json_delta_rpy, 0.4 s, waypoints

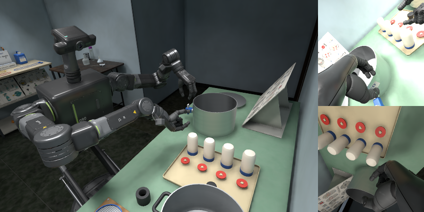R 505 235 195, 39 92 -1, -1 -1 -100, 26, tips 15 18 124, 15 75 125, 6 43 74, -10 40 66, -21 39 59. L 378 423 192, 0 0 -100, -100 0 0, 30, tips 15 -24 125, 23 -69 126, 7 -70 125, -10 -40 66, -21 -40 59. Base. Camera 891 -350 641, -60 64 -48, 76 65 -8

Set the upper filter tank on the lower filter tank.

{"right": {"position": {"x": -1.3, "y": -0.1, "z": 0.2}, "rotation": {"roll": -0.4, "pitch": -0.2, "yaw": -0.1}, "thumb": {"thumb_x": -0.1, "thumb_y": -0.6, "thumb_z": 0.0}, "index": {"index_x": 0.0, "index_y": 0.5, "index_z": 0.0}, "middle": {"middle_x": 0.0, "middle_y": 0.0, "middle_z": -0.3}, "ring": {"ring_x": 0.0, "ring_y": -0.9, "ring_z": -0.4}, "little": {"little_x": 0.6, "little_y": -0.2, "little_z": -0.9}}, "left": {"position": {"x": -0.2, "y": -0.4, "z": 0.2}, "rotation": {"roll": 0.0, "pitch": -0.1, "yaw": 0.0}, "thumb": {"thumb_x": 0.0, "thumb_y": -0.1, "thumb_z": 0.0}, "index": {"index_x": 0.0, "index_y": -0.1, "index_z": 0.0}, "middle": {"middle_x": 0.0, "middle_y": 0.3, "middle_z": -0.2}, "ring": {"ring_x": 0.0, "ring_y": 0.1, "ring_z": -0.1}, "little": {"little_x": -0.6, "little_y": -0.1, "little_z": -0.6}}, "base": {"forward": 1.5, "left": 7.9, "turn_left": -6.0}}
